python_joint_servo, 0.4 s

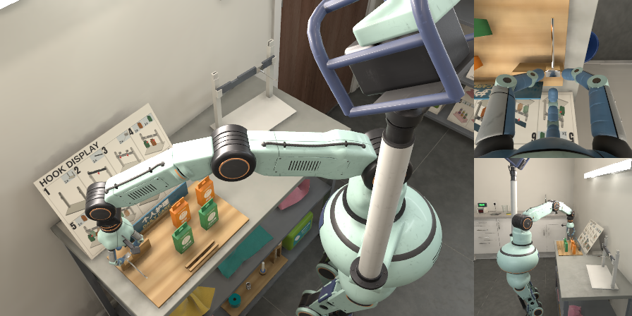R joints -34 67 45 -3 64 -10, 563 389 98, 0 0 -100, 71 70 0, 34, tips 0 -25 146, 22 13 146, -22 13 146. Torso joints 315. Base. Camera -49 792 1264, 32 -56 -77, -89 -46 -3
arm.servo_j([-0.596, 1.172, 0.792, -0.049, 1.112, -0.166])
arm.gripper.move(0.034)
arm.move_thumb(0.000, -0.025, 0.146)
arm.move_index(0.022, 0.013, 0.146)
arm.move_middle(-0.022, 0.013, 0.146)
torso.move(0.315)
base.move(0.000, 0.000, 0.000)

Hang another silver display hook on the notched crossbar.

arm.servo_j([-0.595, 1.188, 0.807, -0.052, 1.072, -0.164])
arm.gripper.move(0.032)
arm.move_thumb(0.000, -0.023, 0.146)
arm.move_index(0.020, 0.011, 0.145)
arm.move_middle(-0.020, 0.012, 0.145)
